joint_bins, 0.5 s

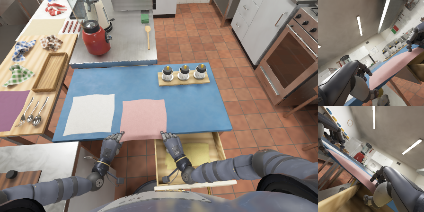R joints 22 26 -104 72 -84 -71 138, 394 -53 848, 72 28 -64, 59 24 77, 27, tips 14 18 124, 14 77 125, 6 44 75, -10 40 66, -21 39 59. L joints 15 42 -88 81 -98 -61 146, 402 157 873, 71 -29 -64, -60 24 -76, 27, tips 15 -18 125, 15 -76 126, 6 -43 74, -10 -41 66, -21 -39 60. Torso joints 913. Base. Head -5 58. Camera 117 -6 1610, 53 -5 -85, -9 -100 0

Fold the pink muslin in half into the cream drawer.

128 128 128 128 128 128 128 66 128 128 128 128 125 128 128 128 128 128 128 128 128 128 128 128 128 128 128 128 128 128 70 128 128 128 128 128 128 128 128 128 128 128 128 128 128 128 128 128 128 128 128 128
